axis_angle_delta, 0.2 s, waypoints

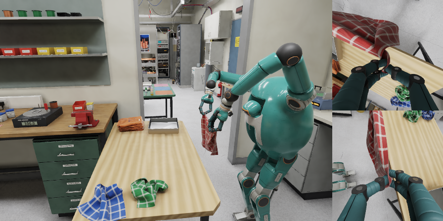R 420 -137 203, 33 47 -82, 94 -20 26, 0, tips 0 -1 141, 12 6 145, -12 3 144. L 459 150 208, 31 -22 -93, -25 92 -30, 0, tips 0 3 141, 12 -7 145, -12 -4 144. Base. Camera 820 1114 668, -9 -94 -32, -99 10 -2

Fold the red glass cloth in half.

right position: 0.5 -0.1 -0.3; rotation: 0.47 0.39 0.79 0.1; thumb: 0.0 2.0 -1.3; index: 0.0 -2.0 -1.1; middle: 0.0 -1.8 -0.9
left position: 0.4 0.0 -0.8; rotation: 0.73 -0.01 -0.68 7.0; thumb: 0.0 -2.0 -1.3; index: 0.0 2.1 -1.1; middle: 0.0 1.8 -1.0
base: 0.0 0.0 0.0
